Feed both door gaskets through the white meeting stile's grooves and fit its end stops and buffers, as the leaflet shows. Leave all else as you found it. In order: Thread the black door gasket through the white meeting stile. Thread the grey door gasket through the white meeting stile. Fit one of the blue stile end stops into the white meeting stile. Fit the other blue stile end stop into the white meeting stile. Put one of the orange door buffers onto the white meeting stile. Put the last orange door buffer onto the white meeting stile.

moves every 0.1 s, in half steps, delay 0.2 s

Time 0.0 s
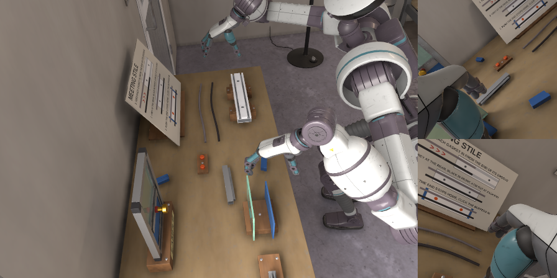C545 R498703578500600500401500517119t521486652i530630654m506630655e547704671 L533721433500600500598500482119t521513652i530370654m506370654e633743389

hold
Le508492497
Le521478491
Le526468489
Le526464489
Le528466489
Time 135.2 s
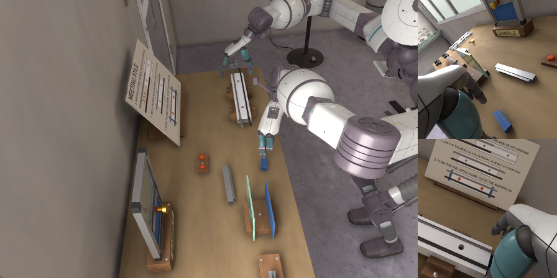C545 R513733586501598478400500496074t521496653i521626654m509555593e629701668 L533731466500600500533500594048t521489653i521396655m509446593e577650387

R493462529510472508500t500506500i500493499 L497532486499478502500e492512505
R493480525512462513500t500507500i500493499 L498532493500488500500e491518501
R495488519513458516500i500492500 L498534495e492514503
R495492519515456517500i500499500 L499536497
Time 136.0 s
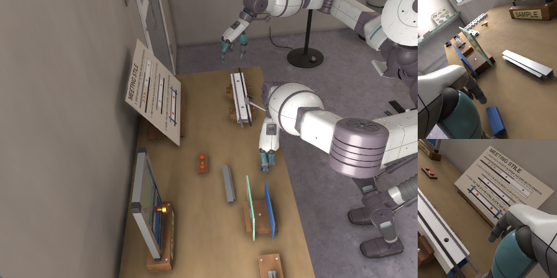C545 R509720596491599492414488450042t522517653i522603655m509555592e631698669 L532746461500600500513500599048t521489653i521396655m509446593e574654390

R494498528515454517500t500497500
R493498529515454517500
R490500531516454515500
R490498531516456515500 Lt500499500
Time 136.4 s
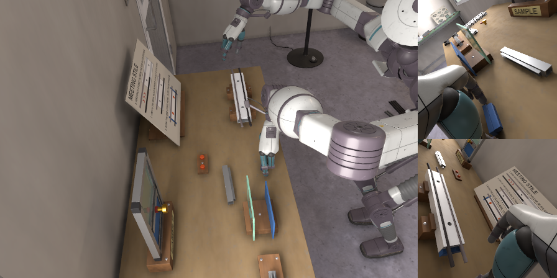C545 R507719602479598498437485423047t522512653i522604655m509555593e632698669 L532749461499600500513500599048t521489653i521395655m509446593e573656390

R493498529516456515500 Li500501500
R492498531516456515500e487502495
R492498531516456515500e485502494
R492498527514460514500e483504494
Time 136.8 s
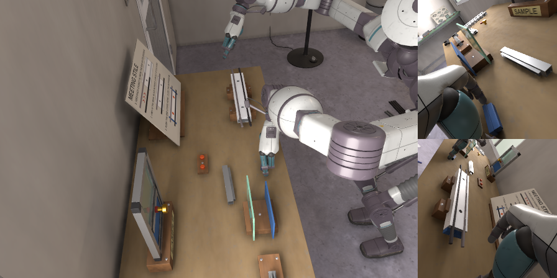C545 R505719609468595500468489406047t522512653i522604655m509555593e630700668 L532749461499600500513500599048t521488653i521395655m509446593e573656390

R493500523513464511500e483506494
R495498519512472509500
R495500513508482507500
R498500506503492503500
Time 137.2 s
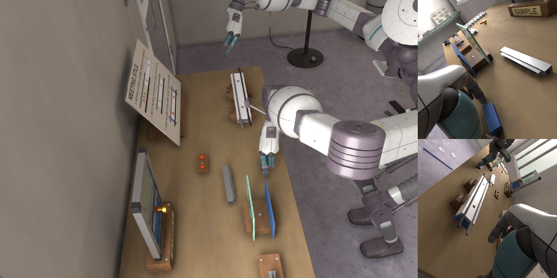C545 R503718614458591498496496400047t522512653i522604655m509555593e626700667 L532749461499600500513500599047t521488653i521396654m509446593e573656390

hold
hold
hold
Lt500496500i500504500
Lt500495500i500505500
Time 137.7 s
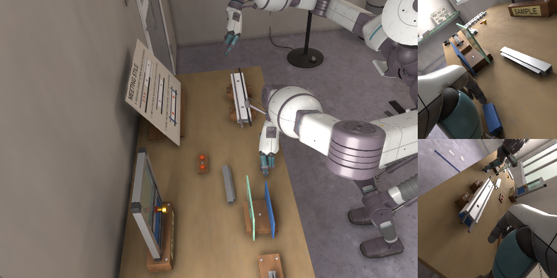C545 R503718615456590498502499400047t522512653i522604655m509555593e625700666 L532749461499600500513500599047t521488653i521396654m509446593e573656390

Li500505500
Lt500495500i500505500
Lt500495500i500505500
Li500505500
Lt500496500i500505500
Lt500496500i500505500
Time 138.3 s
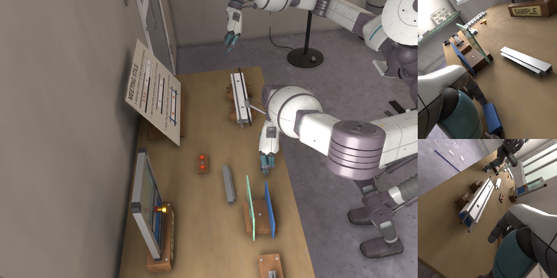C545 R503718615456590498502499400047t522512653i522604655m509555593e625700666 L532749461499600500513500599041t521484653i521401654m509446593e573656390

Lt500496500i501505500
Lt500496500i501505500
Lt500496500i500505500
Lt500495500i500505500
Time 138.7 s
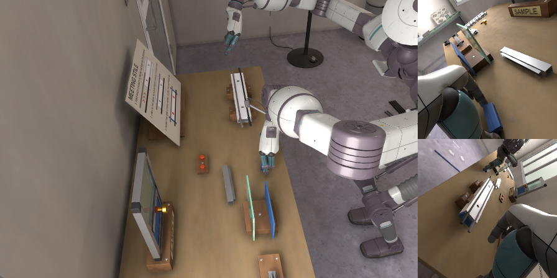C545 R503718615456590498502499400047t522512653i522604655m509555593e625700666 L532749461499600500513500599035t521481653i521405655m509446593e573656390

Lt501494499i501506499m500500499
Lt501483497i502516497m500500496
Lt502473495i504526494
Lt502471494i504528493m500500496
L500494500t502470494i504530493m500500496
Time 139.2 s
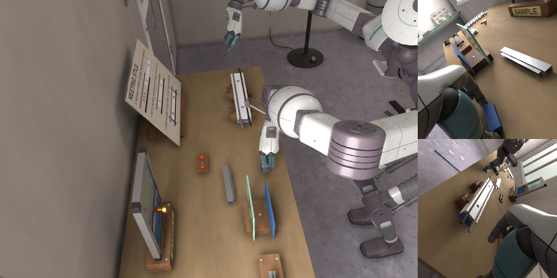C545 R503718615456590498502499400047t522512653i522604655m509555593e625700666 L532749461499600500513500599032t521479653i522408654m509445592e573656390

L500476500m500500496
L500454500t503470493m500500496
L500442500m500500496
L495432509500506500500e515464499
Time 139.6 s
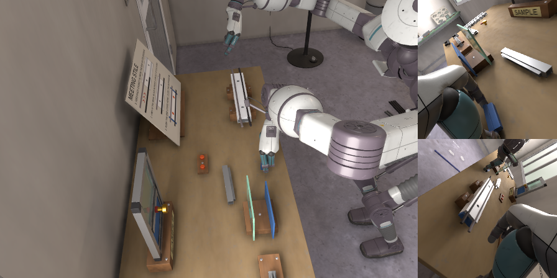C545 R503718615457590498502499400047t522512653i522604655m509555593e625700666 L532747461500600500514500599031t521478653i522408654m509445586e574655390

L484422524500514500500m500500496e512456513
L477426536501528498500e510456519
L473444543499544497500
L477466538500554500500m500499498
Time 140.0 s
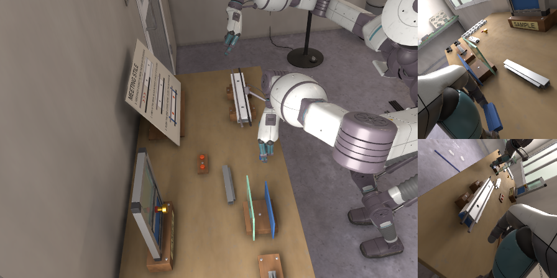C545 R503718615456590498502499400047t522512653i522604655m509555593e625701666 L531733463499600500518500598031t521478653i522408655m509445582e577648390

L483484528500560500500
L486492520502562501500e520498469
L487498517502562501500
L488500519501562503500
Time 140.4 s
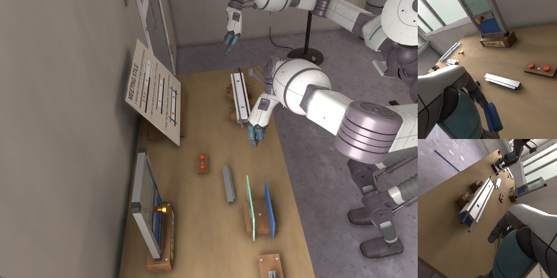C545 R503718615457590498502498400047t522512653i522604655m509555593e625701666 L526724472501600499553500585031t521478653i522408655m509444579e578643391

L488502519501562503500e517534451
L488502519502562501500e515550446
L489504517504562501500
R498500499 L483516528504558501500
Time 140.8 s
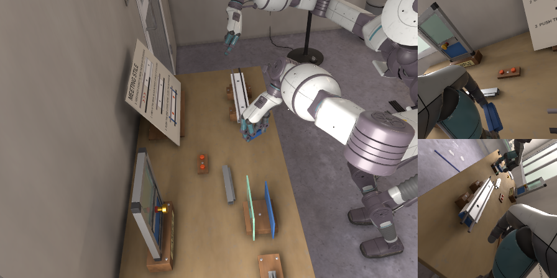C545 R503718615456590498502498400047t522512653i522604655m509555593e625701666 L523723476501600499585500553031t521478653i522408655m509444578e582646384

L470538551504554501500
L468558556504540501500e474542511
L479576539502520501500e473542513
L493568523e478534513
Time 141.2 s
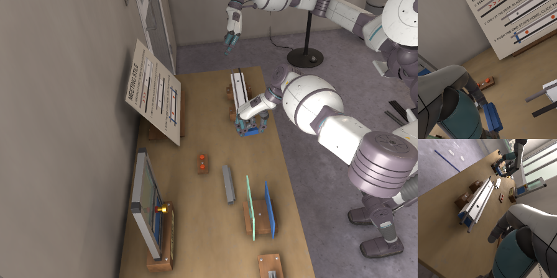C545 R503718615456590498502499400047t522512653i522604655m509555593e625701666 L519727482500600499599500513031t521478653i522408655m509444578e582655378

L500546522e482520514
L503520520
L501508513
L500502504502500501500
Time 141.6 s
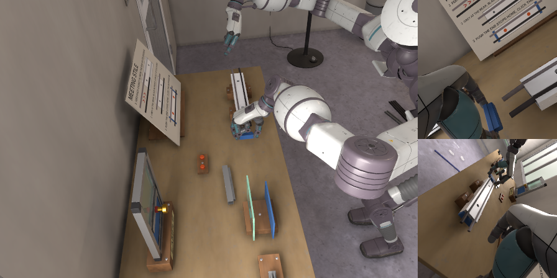C545 R503718615457590498502499400047t522512653i522604655m509555593e625701666 L516739489500600500600500504031t521478653i522408655m509444578e577661382

hold
hold
hold
L501498520
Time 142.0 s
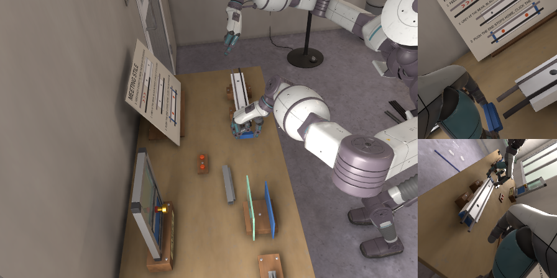C545 R503718615456590498502499400047t522512653i522604655m509555593e625701666 L516740491500600501600500504031t521478653i522408655m509444578e576662383

L501496537501500498500
L501496548
L502496546e478492541
L502494539e482490536
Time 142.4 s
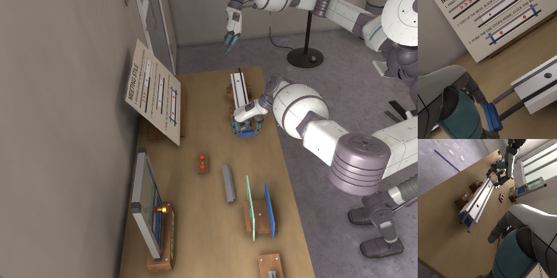C545 R503718615456590498502499400047t522512653i522604655m509555593e625701666 L517740495500600501600500504031t521478653i522408655m509444578e574662386

L501492530e487492529
L500494523e491492524
L498494521
L498496516
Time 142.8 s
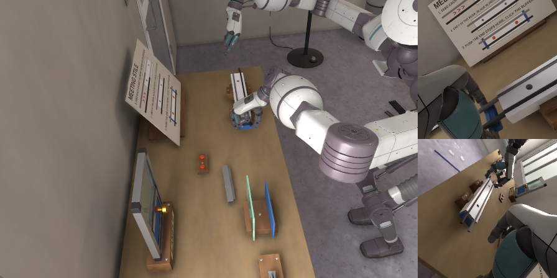C545 R503718615457590498502499400047t522512653i522604655m509555593e625700666 L517739503500600501600500505031t521478653i522408655m509444578e570660393

L499498513
L500500511
L500500511
L499500513
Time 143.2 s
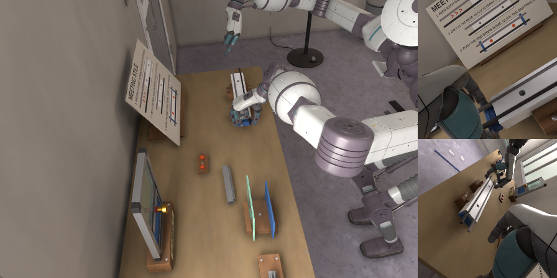C545 R503718615456590498502499400047t522512653i522604655m509555593e625701666 L516738506500600501600500505031t521478653i522408655m509444578e569659397

L501498515500500500500
hold
L499498513
hold
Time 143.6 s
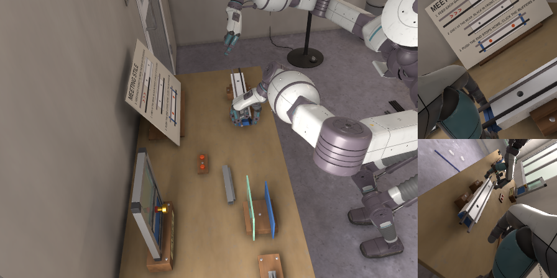C545 R503718615456590498502499400047t522512653i522604655m509555593e625701666 L516738507501600501600499505031t519478653i522408655m509444578e568660398

hold
hold
Lt508471494
hold
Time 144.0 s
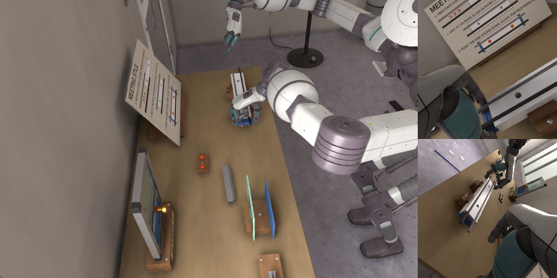C545 R503718615456590498502499400047t522512653i522604655m509555593e625701666 L516738508500600501600499505031t518477653i522408655m509444578e567660399

L502498507500500504500
L503498508501500509500
hold
hold
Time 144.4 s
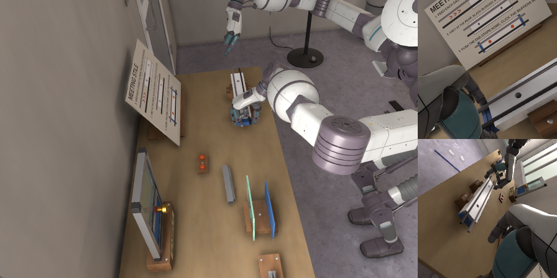C545 R503718615456590498502499400047t522512653i522604655m509555593e625701666 L516738508499600501600501505031t518477653i522408655m509444578e567660399

L500498506501502492500
L497498507501502485500t509471493
L497498507501500487500
L500498506500500496500
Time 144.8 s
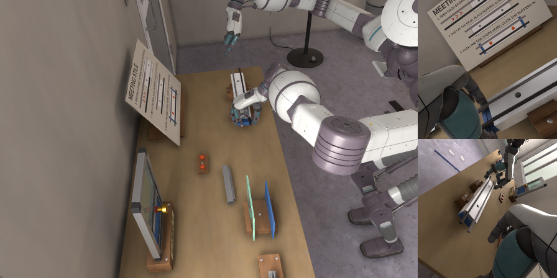C545 R503718615456590498502499400047t522512653i522604655m509555593e625701666 L516738508499600501600501505031t518477653i522408655m509444578e568660398

L502496507500500504500
L503496508502500507500e501492503
L503498508500500504500
Lt510471493
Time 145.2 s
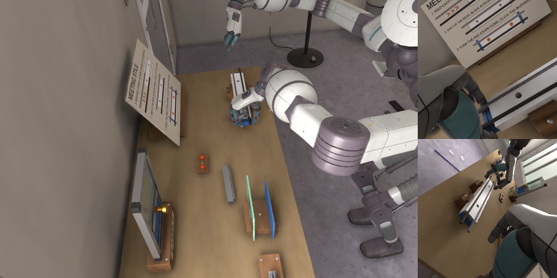C545 R503718615457590498502499400047t522512653i522604655m509555593e625701666 L516738508503600501600497505031t518477653i522408655m509444578e567660399

hold
hold
L501496503
L501498496
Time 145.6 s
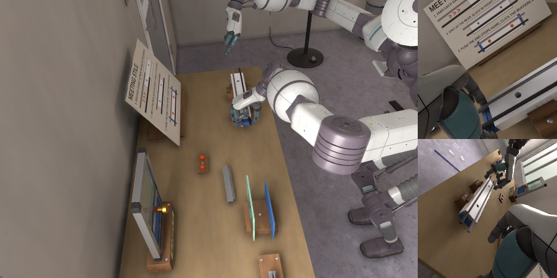C545 R503718615457590498502499400047t522512653i522604655m509555593e625701666 L516738508501600501600499505031t518477653i522408655m509444578e568659399

L501498492
L502498490
L500498489
L500500489
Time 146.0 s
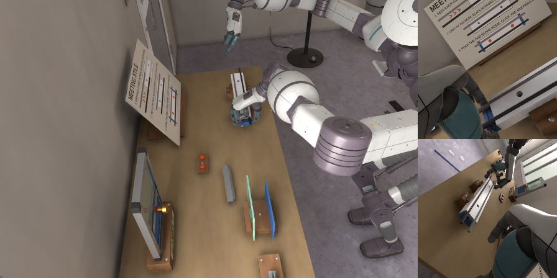C545 R503718615456590498502499400047t522512653i522604655m509555593e625701666 L516738507501600501600499505031t522478653i522408655m509444578e568660397

L501500492t501471493
hold
hold
hold
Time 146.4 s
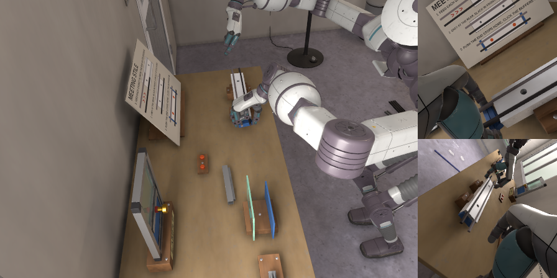C545 R503718615456590498502498400047t522512653i522604655m509555593e625701666 L517738505501600501600499505031t526477653i522408655m509444578e569660395

L500498504t499471493
L501498509
L500498511
L500498511
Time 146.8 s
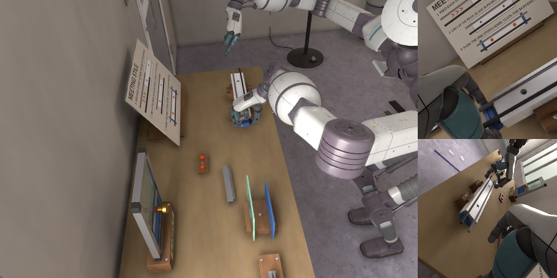C545 R503718615456590498502499400047t522512653i522604655m509555593e625701666 L517738506501600501600499505031t525477653i522408655m509444578e569660395

L500498511
L500498511
L500498511e498490512
L502498511e498490510
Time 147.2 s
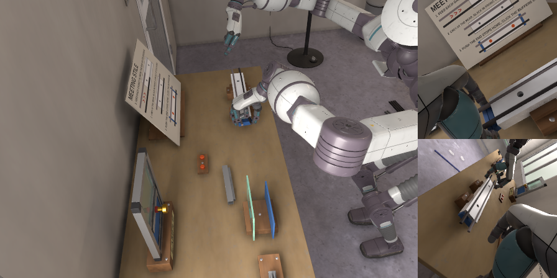C545 R503718615457590498502499400047t522512653i522604655m509555593e625701666 L516738507501600501600499505031t521477653i522407655m509444578e568660397

L503498510
Lt508472494
hold
hold
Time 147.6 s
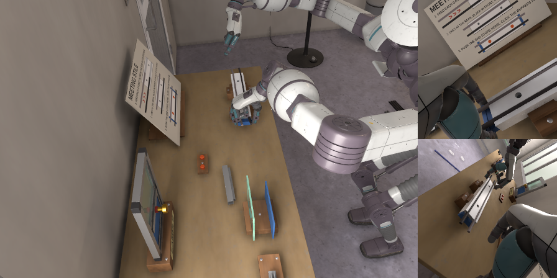C545 R503718615457590498502499400047t522512653i522604655m509555593e625701666 L516738508501600501600499505030t518477652i521407655m509444578e568659399

L503498508500500504500
L505498508501500509500
hold
L503498508
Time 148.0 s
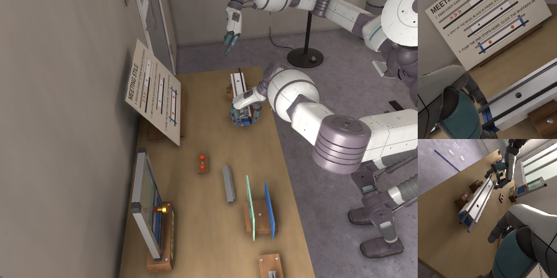C545 R503718615457590498502499400047t522512653i522604655m509555593e625701666 L516738508499600501600501505031t518477653i521407655m509444578e568659399

L500498506501500492500t509472494
L497498507501500485500
L499498508501500487500
hold
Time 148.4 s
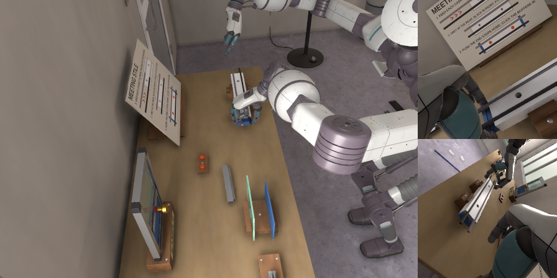C545 R503718615456590498502499400047t522512653i522604655m509555593e625701666 L516738508501600501600499505031t518477653i521407655m509444578e568659399

L503496508501500503500
L503496508501500509500t510471494
L503498508
hold
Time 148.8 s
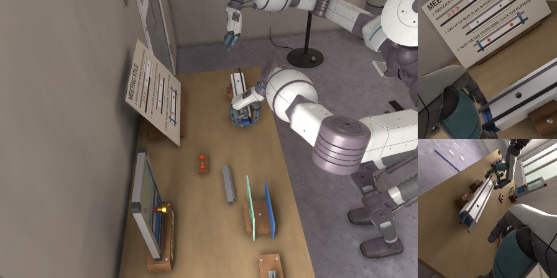C545 R503718615457590498502499400047t522512653i522604655m509555593e625701666 L516738508502600501600497505031t518477653i521407655m509444578e568659399

hold
L501498503
L503498497
L503498493
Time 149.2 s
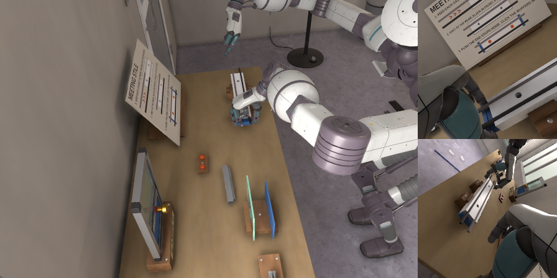C545 R503718615457590498502499400047t522512653i522604655m509555593e625701666 L516738508501600501600499505031t519477653i522407655m509444578e568659398

L502498490
L502498490e507490494
L500500489e507490494
Le503500493
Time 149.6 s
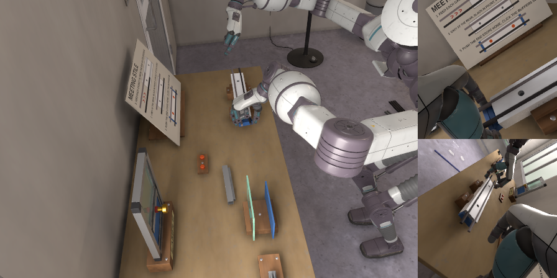C545 R503718615456590498502498400047t522512653i522604655m509555593e625701666 L517738506500600501600500505031t526477653i522408655m509444578e568660396

Lt500471493
hold
hold
L500498500
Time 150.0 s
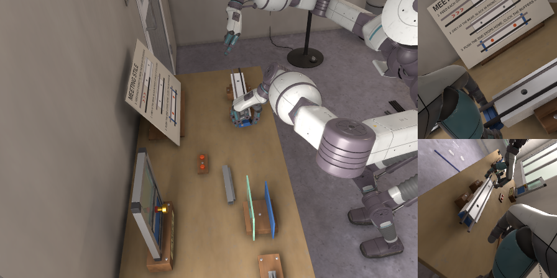C545 R503718615456590498502499400047t522512653i522604655m509555593e625700666 L517738505500600501600499505031t526477653i522408655m509444578e569659395

hold
L499502504
L497504507t500471494
L498504510
L498502510
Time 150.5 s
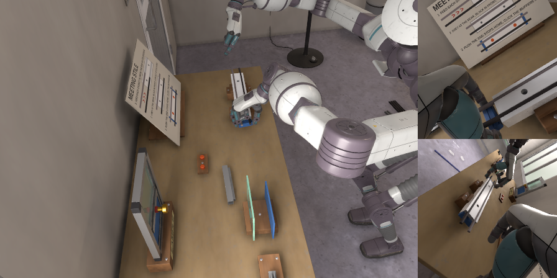C545 R503718615456590498502499400047t522512653i522604655m509555593e625700666 L517738505500600501600499505031t525477653i522408655m509444578e569659396

L500500511
L500500511
L500500511
L500500511
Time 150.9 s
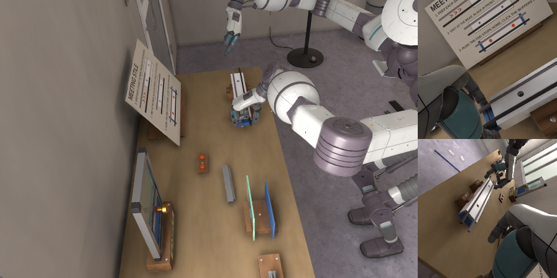C545 R503718615457590498502499400047t522512653i522604655m509555593e625700666 L516738507501600501600499505031t522478653i522408655m509444578e568660397

hold
hold
hold
L502498507500500504500
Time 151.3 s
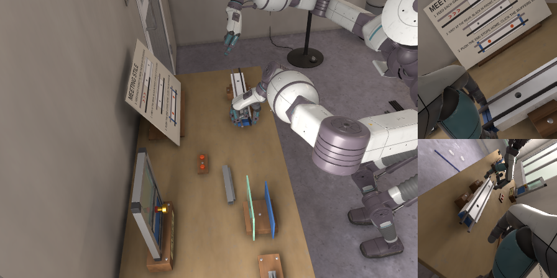C545 R503718615457590498502499400047t522512653i522604655m509555593e625700666 L516739508501600501600499505031t518477653i522408655m509444578e567660398

L503498508499500508500
L504498506500500506500t508471494
hold
L500498506501500492500
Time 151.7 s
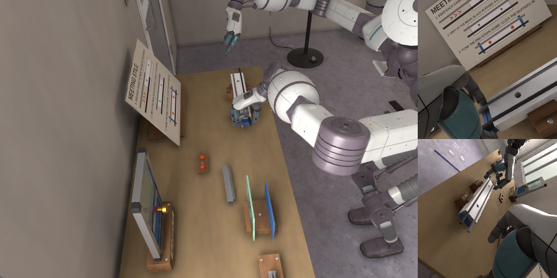C545 R503718615457590498502499400047t522512653i522604655m509555593e625700666 L516739508498600501600502505031t518477653i522408655m509444578e567660399

L497498507501500485500e498494510
L497498507501500487500
hold
L502498505501500503500t508470493
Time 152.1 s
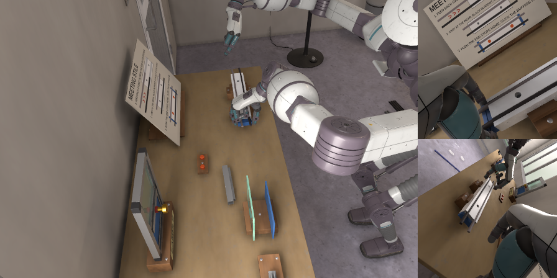C545 R503718615456590498502499400047t522512653i522604655m509555593e625701666 L516739508502600501600498505031t519477653i522408655m509444578e567660399

L504498506502500507500
hold
L501498503499500502500
L500498500
